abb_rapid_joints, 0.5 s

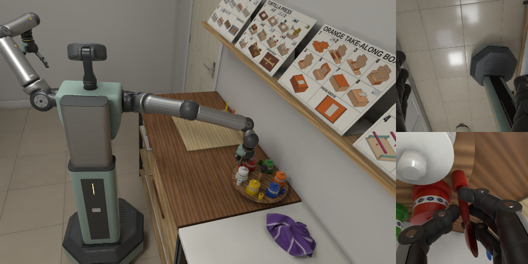R joints 65 140 -108 49 -58 60 -42, -163 -817 108, 42 -15 -90, 52 85 11, 8, tips 0 -10 145, 23 5 146, 0 15 147, -23 5 146. L joints -18 147 21 87 -84 53 -159, 489 412 319, 0 0 -100, 0 -100 0, 126, tips 0 76 145, 23 -74 147, 0 -74 147, -23 -74 147. Torso joints 684. Base. Camera -1278 -278 1104, 79 -18 -58, -14 -98 12
T_ROB_R: MoveAbsJ [65.4,139.6,-107.5,48.9,-58.4,59.9,-42.5], vmax, fine, tool0;
T_ROB_R: g_MoveTo 7.7;
T_ROB_R: Set_thumb [0.0,-10.5,145.1];
T_ROB_R: Set_index [23.0,4.5,145.9];
T_ROB_R: Set_middle [0.0,15.0,147.1];
T_ROB_R: Set_ring [-23.0,4.9,145.9];
T_ROB_L: MoveAbsJ [-18.2,147.0,21.2,87.3,-83.6,53.2,-158.8], vmax, fine, tool0;
T_ROB_L: g_MoveTo 126.1;
T_ROB_L: Set_thumb [0.0,75.7,144.9];
T_ROB_L: Set_index [23.0,-74.1,146.5];
T_ROB_L: Set_middle [0.0,-74.1,146.5];
T_ROB_L: Set_ring [-23.0,-74.1,146.5];
Set_torso [684.1];
Set_base [0.0,0.0,0.0];

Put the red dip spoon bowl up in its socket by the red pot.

T_ROB_R: MoveAbsJ [65.8,139.6,-107.7,48.9,-58.3,59.6,-42.5], vmax, fine, tool0;
T_ROB_R: g_MoveTo 0.0;
T_ROB_R: Set_thumb [0.0,-5.8,143.3];
T_ROB_R: Set_index [23.0,3.5,144.9];
T_ROB_R: Set_middle [0.0,6.0,144.1];
T_ROB_R: Set_ring [-23.0,3.9,144.9];
